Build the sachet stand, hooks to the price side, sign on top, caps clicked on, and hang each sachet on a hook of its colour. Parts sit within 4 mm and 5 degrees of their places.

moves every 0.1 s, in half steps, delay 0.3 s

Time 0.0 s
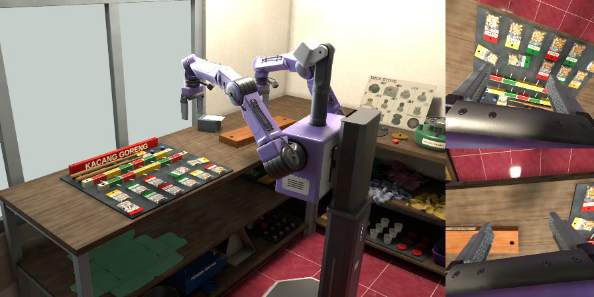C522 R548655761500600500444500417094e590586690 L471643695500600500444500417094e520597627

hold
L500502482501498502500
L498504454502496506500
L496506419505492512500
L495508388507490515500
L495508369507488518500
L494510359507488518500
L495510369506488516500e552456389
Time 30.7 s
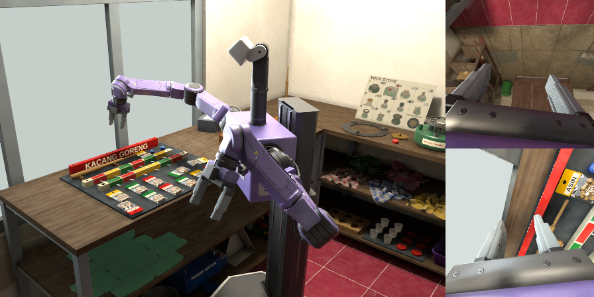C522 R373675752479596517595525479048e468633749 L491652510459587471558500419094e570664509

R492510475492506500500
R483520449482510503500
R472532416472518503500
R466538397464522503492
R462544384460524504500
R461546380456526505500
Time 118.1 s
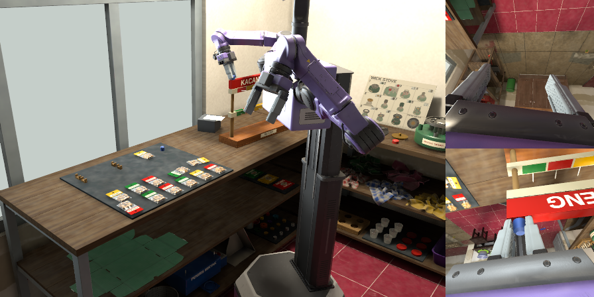C522 R515626807532590472565500576021e580578806 L529598554459587472557500418094e608610553

hold
R500498500500500500519
hold
hold
hold
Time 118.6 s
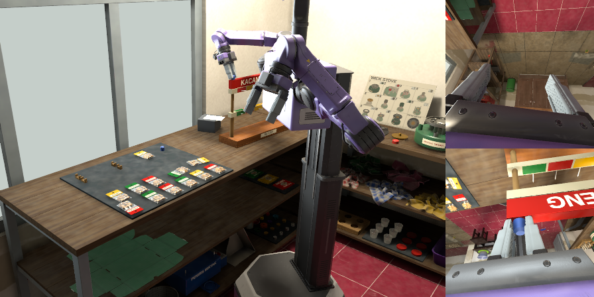C522 R516626807532591472565500576027e580578806 L529598554459587472557500418094e608610553

R498496501
R489472507
R479448514500502500500
R464432512500514500500
R452434505500528500500
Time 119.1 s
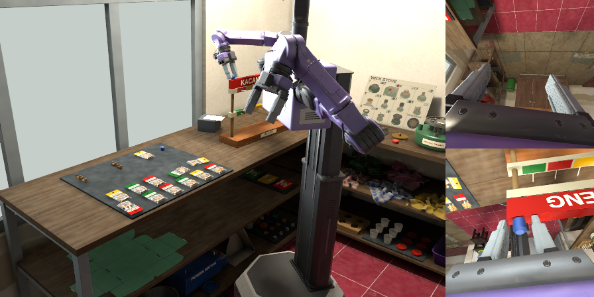C522 R515625807532591472565500576040e580577806 L529598554459587472557500418094e608610553

R444452492500540500500e463498510
R444472484500546500500e470512512
R447488479500550500500e475526515
R446494475500552500500e478538516
R446498475500552500500
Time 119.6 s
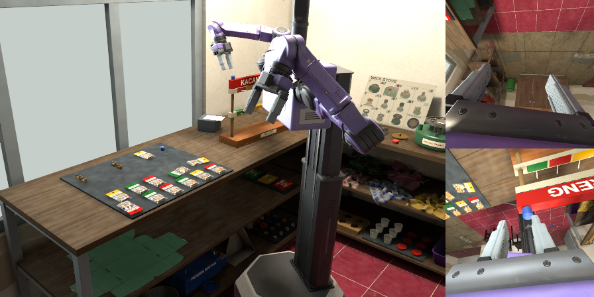C522 R506614808526591467578500563040e573574807 L529599554459587472557500418094e608610553

R443502474500552500500
R441506473500550500500
R439510473500550500500
R436516472500550500500
R434520472500552500500
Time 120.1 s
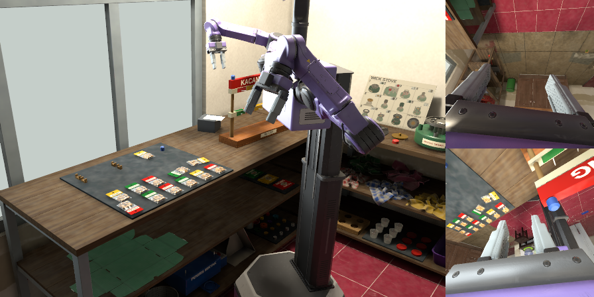C522 R495613803513591460595500531040e568583811 L529598554459587472557500418094e608610553

R432526471500552500500
R429532470501552502503
R425540469501552502500
R420548466501552502500
R416562465500552500500e471522502
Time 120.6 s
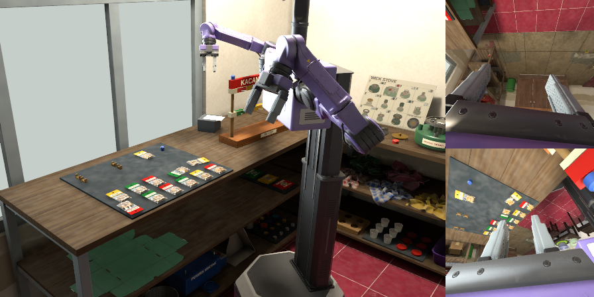C522 R482617797499591458600499497041e562593813 L529598554459587472557500418094e608610553

R411574462498550501500
R406590461498548501500
R406600461501546502500
R409608463501540502500
R411614464501536502500
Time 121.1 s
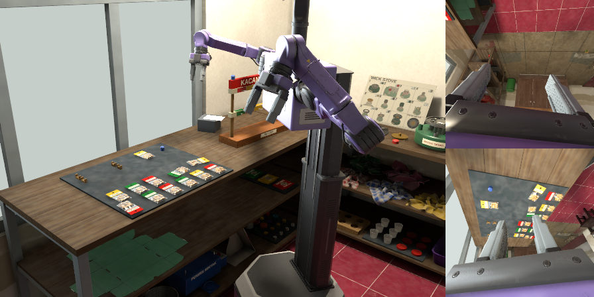C522 R465630790485591461593499463043e555599813 L529599554459587472557500418094e608610553

R416618465501530502500
R420622466501524502500
R425624469501520502500
R428626470501516502500
R432628471501512502500
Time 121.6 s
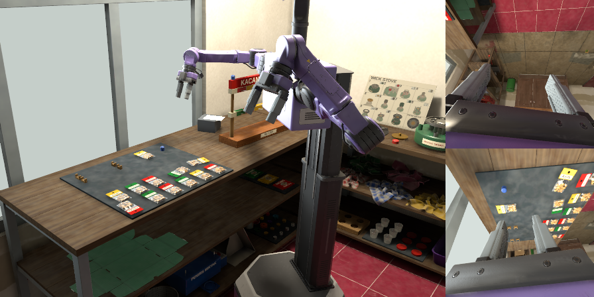C522 R447652783476591466581499442043e544600812 L529598554459587472557500418094e608610553

R434630472501510502500
R437632474
R439634475
R447632479e406528445
R456630483e418544444
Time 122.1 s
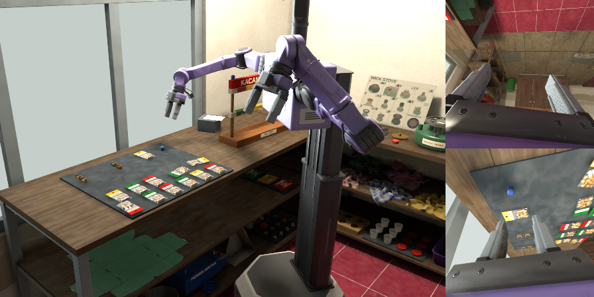C522 R433677776473591467576499435043e526599807 L529598554459587472557500418094e608610553

R472616489
R486596494
R496562499
R501534502
hold
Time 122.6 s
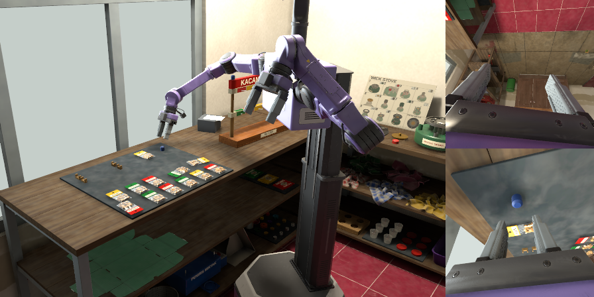C522 R424701773473591468576499434043e510606796 L529599554459587472557500418094e608610553

hold
hold
R501516498
R501530496
R501542496
R501542498
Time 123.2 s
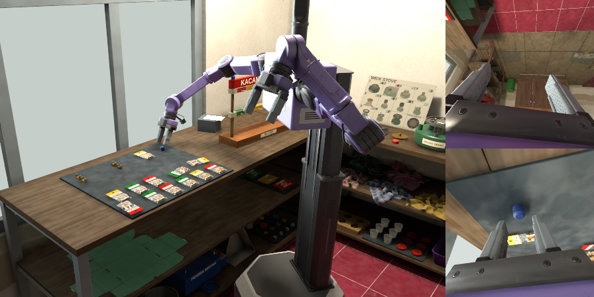C522 R424706773472590468576500434043e509608795 L529599554459587472557500418094e608610553

R500532500
hold
hold
R500500500500500500460
R500498500500500500460
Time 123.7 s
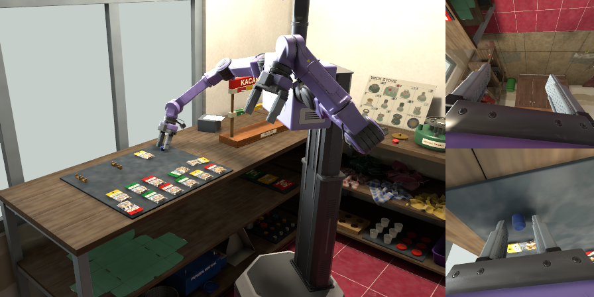C522 R424713772472591468576500435043e507612792 L529599554459587472557500418094e608610553

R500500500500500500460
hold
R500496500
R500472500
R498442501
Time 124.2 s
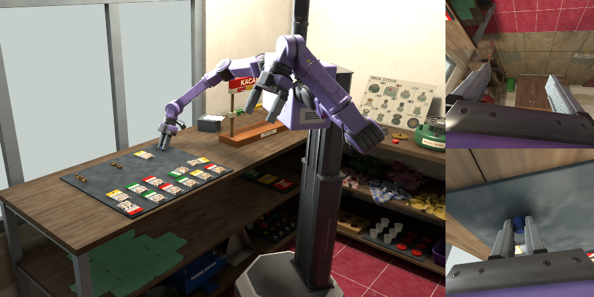C522 R424713772472591468576500434021e507612792 L529599554459587472557500418094e608610553

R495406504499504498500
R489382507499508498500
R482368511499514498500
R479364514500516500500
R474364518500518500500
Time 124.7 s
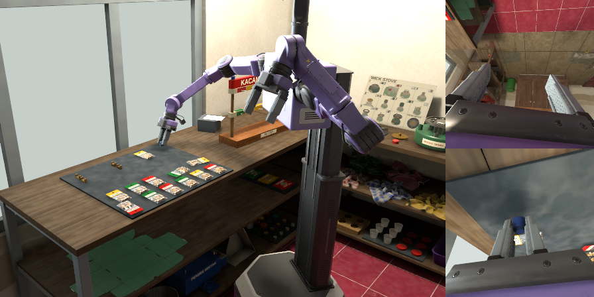C522 R423698773472591469574500433022e510606796 L529599554459587472557500418094e608610553

R474364519500520500500
R472362520499520498500
R472362518499520498500
R472362518499520498500
R472362518502520499500
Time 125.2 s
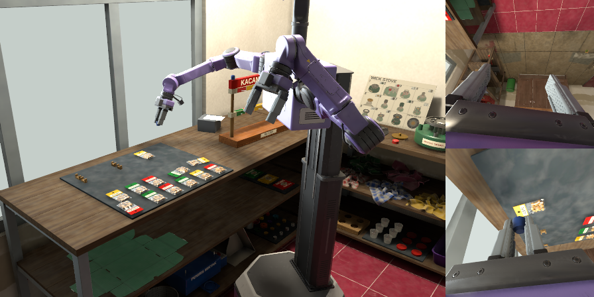C522 R419674776468591472566500425021e516598801 L529599554459587472557500418094e608610553

R472362518502520499500
R472362518500520500500
R472362518500520500500
R472362520500522500500
R472364520500522500500
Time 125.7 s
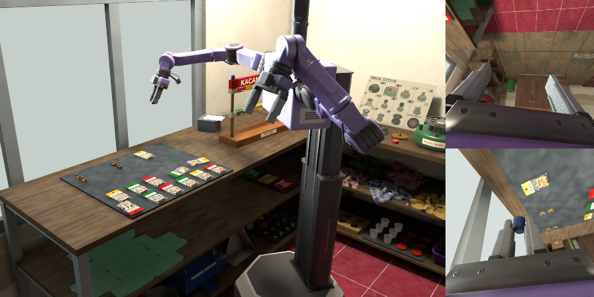C522 R413647780465591477555500416021e516592801 L529599554459587472557500418094e608610553

R472364518500520500500
R474364518500520500500
R474368518502520499500
R477384515502518499500
R482408511502514499500
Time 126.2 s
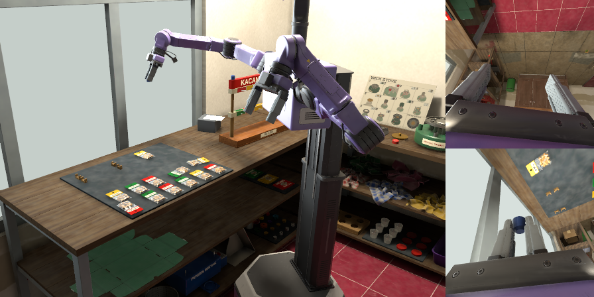C522 R407616784462591482541499409021e511584797 L529599554459587472557500418094e608610553

R489442507
hold
hold
hold
hold
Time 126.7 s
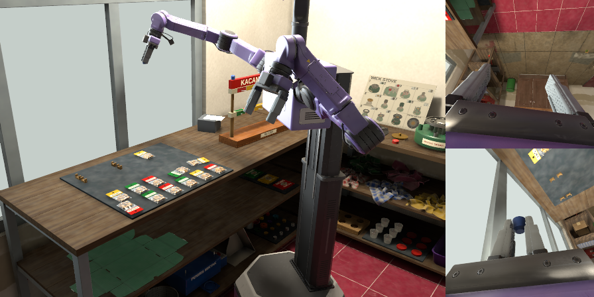C522 R405602786461591486534500406021e506576790 L529599554459587472557500418094e608610553

hold
B499500498
B498500491
B495500481
R501500504 B493500470
R504500507 L501498504 B490500461
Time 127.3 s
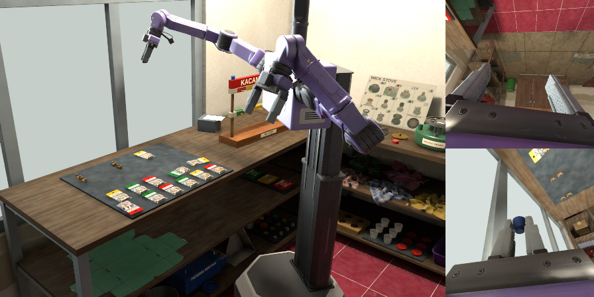C522 R405602787461591486534500406021e508576790 L528599554459587472557500418094e607610553

L501498504 B488500453
B486501445
R503498501 B484501438
R503498501 L500500500 B483501431
R504498503 L501498502 B482501426
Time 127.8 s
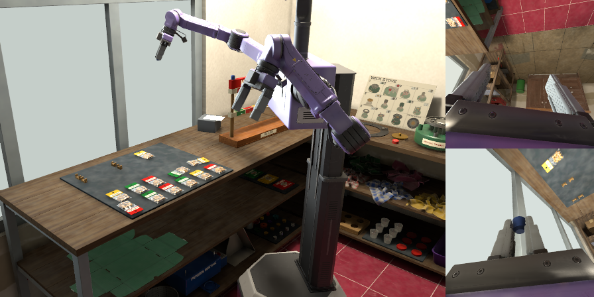C522 R425602812459591492520500402021e530576803 L515599565455587478545500411094e592610552

L501498502 B481501421
B480501417
L501500502 B480502415
B480502415
R501498499500502500500 L500500500 B481502417
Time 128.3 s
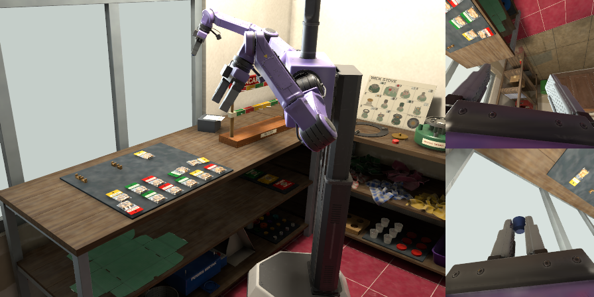C522 R473602852459591503494500400021e574576815 L496599589451587490520500402094e566610557

B481502421
B482502423
R498500499 B483502428
B485501436
L499500497 B487501443
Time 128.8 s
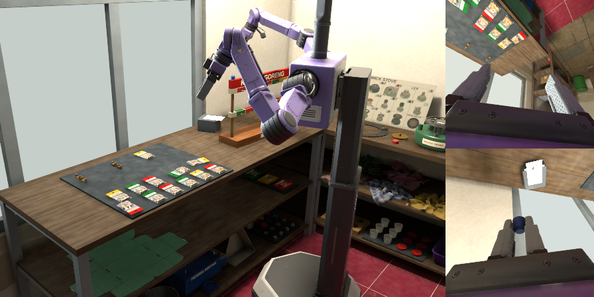C522 R538602879461591515464500407021e623576815 L482598622450587505490500400094e539610571

B489501451
R496500498 L497502496 B491501458
R496500498 B493501468
R496500499 B496501478
R496500500 L499500497 B498501488
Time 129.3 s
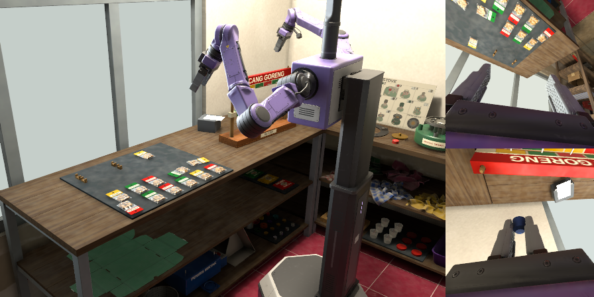C522 R587602886465591523446500416021e654576807 L478598647452587515470500405094e525610583

R492500499500498500500 L499502497
hold
hold
hold
hold
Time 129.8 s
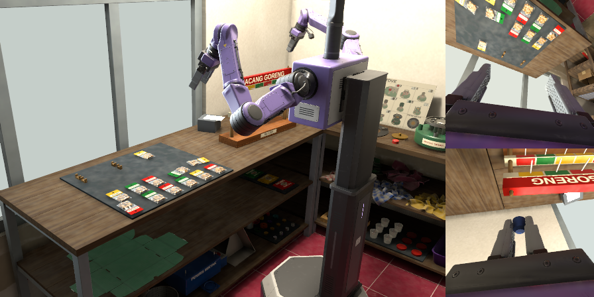C522 R598602886466591524442500419021e659576805 L478598652453587517465500406094e523610586

R502500501
hold
L498500499
hold
hold
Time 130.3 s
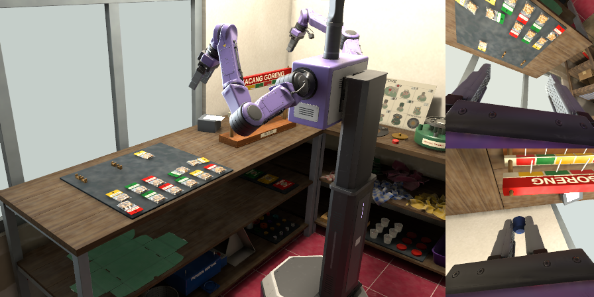C522 R598602886466591524442500419021e659576805 L478599653453587518465500406094e522610586

hold
R500520506500504500500 B500500500
R499542515500510500500
R501570522500514500500
R500584525502516501500
R502582520
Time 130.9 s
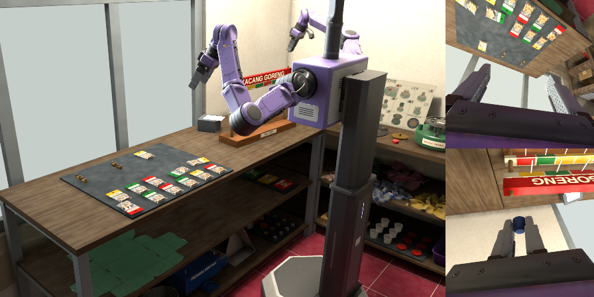C522 R598604887466591525440500420021e659577805 L478599652453587518465500406094e522610586

R500568511
R501542504
hold
hold
hold
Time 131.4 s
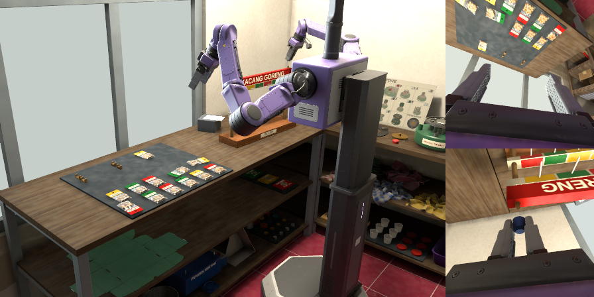C522 R598618891468591528435500424021e661582806 L478599653453587518465500406094e522610586

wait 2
R500502500
R500506500
R499510497
R498514499499502502500
R498514499
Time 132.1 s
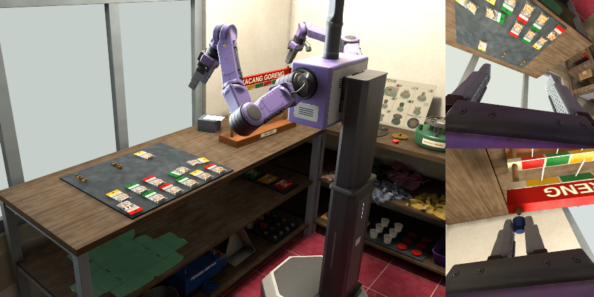C522 R598619891468591528435500424021e661582806 L478599653453587518465500406094e522610586

R500514500
R500514500500500500500
R501514498
R500514500
R500514500
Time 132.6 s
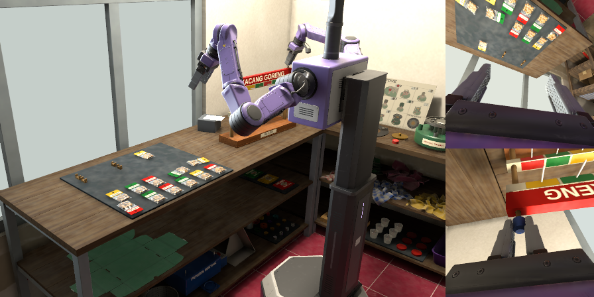C522 R598622891468590528434500425021e662583806 L478599653453587518465500406094e522610586

R502514501
R502516501
R501516498
R500514500
R500520500
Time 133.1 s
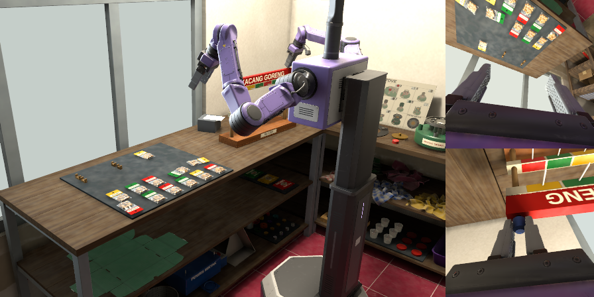C522 R598625891468590528434500424021e662584806 L478599653453587518465500406094e522610586

R499524502
R499526504
R501526504
hold
hold
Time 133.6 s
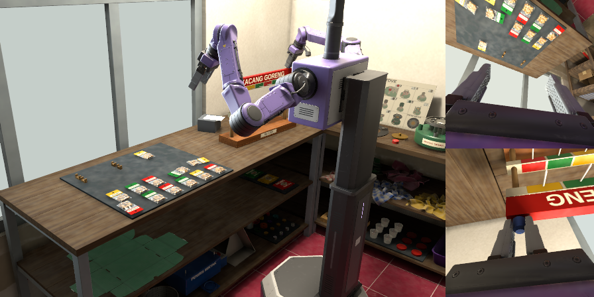C522 R598626890467590529434500425021e663585806 L478599652453587518465500406094e522610586

hold
R500518506
R500510506
R500504506
R501498504
R499496502
R500496500
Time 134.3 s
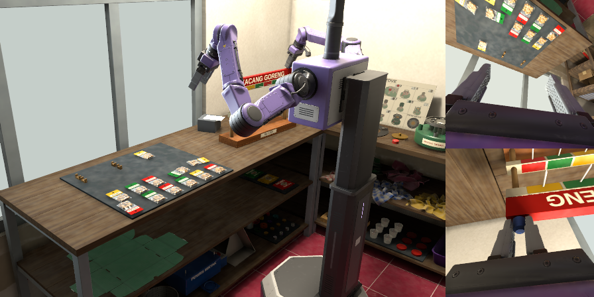C522 R598626890467590528434500425021e663585806 L478599652453587518465500406094e522610586

hold
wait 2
R500496500500500500519
hold
hold
R501500498
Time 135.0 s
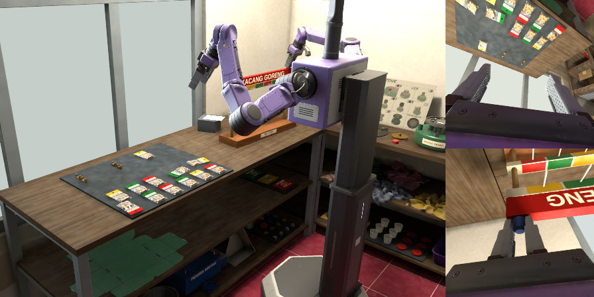C522 R598626891468590528434500424021e663584806 L478598653453587518465500406094e522610586

R504490495
R512468489
R517446470500494500500
R516434442501486498500
R508442416501474496500
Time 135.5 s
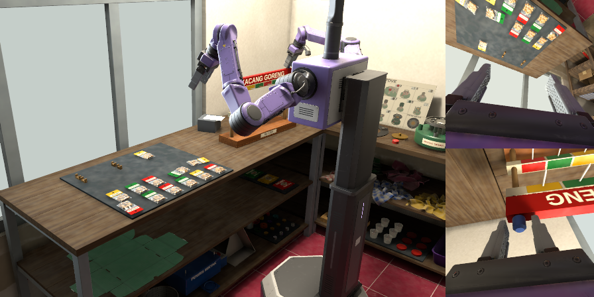C522 R598624890468590528434500424040e663584806 L478599653453587518465500406094e522610586

R496462397502466494500
R487484387500458494500
R480496383501456492500
R478502382501454492500
R478502382500454494500
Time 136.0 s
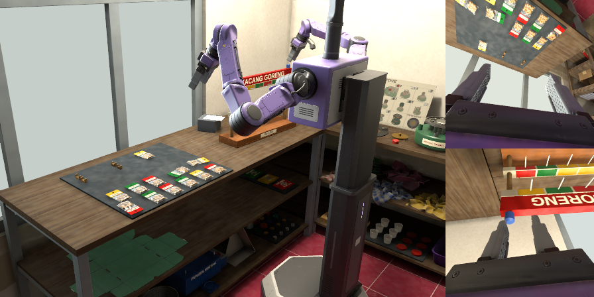C522 R600614877466591525445502416040e674584802 L478599652453587518465500406094e522610586

R480500383500454494500
R480500383500454494500
R480500393502458494500
R483502409501464496500
R488502437499474496500
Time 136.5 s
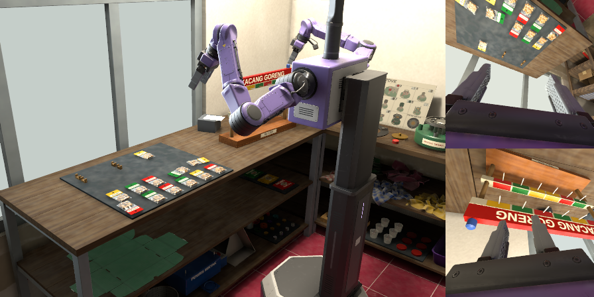C522 R596614854464592515473505404040e682588799 L478599653453587518465500406094e522610586

R494502464
hold
hold
hold
hold
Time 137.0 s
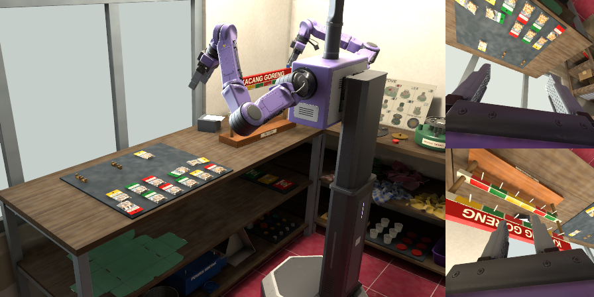C522 R593614840464593509493507400040e684589798 L478599652453587518465500406094e522610586

B500500501
B500500506
B500500513
B500500521
R499500497 B500500527
L499500497 B500500534
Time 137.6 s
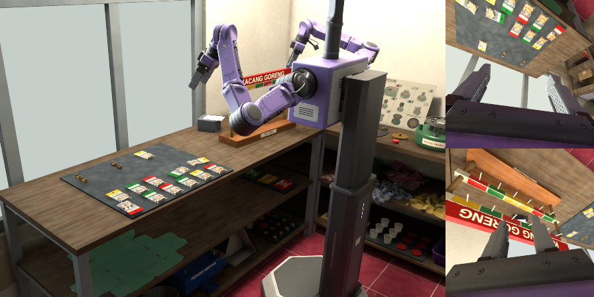C522 R592614839464593508494506400040e682589799 L478598651453587517465500406094e524610585

B500500540
R498498499 L501500498 B500500546
L501500498 B499500552
B499500558
R498500499 L502500497 B500500564
